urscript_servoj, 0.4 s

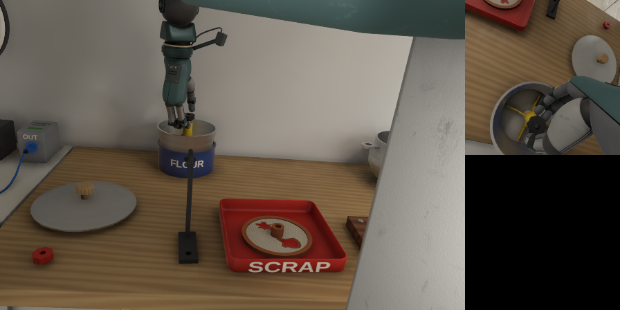R joints -8 70 77 32 -131, 628 44 132, 46 -39 -79, -59 53 -61, 30, tips 15 24 124, 24 71 125, 7 69 125. Torso joints 901. Camera -205 274 384, 86 -36 -37, -36 -93 9
servoj([-0.1392, 1.2206, 1.3521, 0.5547, -2.2854])
rq_move(174)
set_thumb([0.015, 0.024, 0.124])
set_index([0.024, 0.071, 0.125])
set_middle([0.007, 0.069, 0.125])
set_torso([0.901])

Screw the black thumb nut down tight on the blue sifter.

servoj([-0.1093, 1.1869, 1.4364, 0.5148, -2.9655])
rq_move(201)
set_thumb([0.015, 0.029, 0.124])
set_index([0.024, 0.064, 0.125])
set_middle([0.006, 0.064, 0.125])
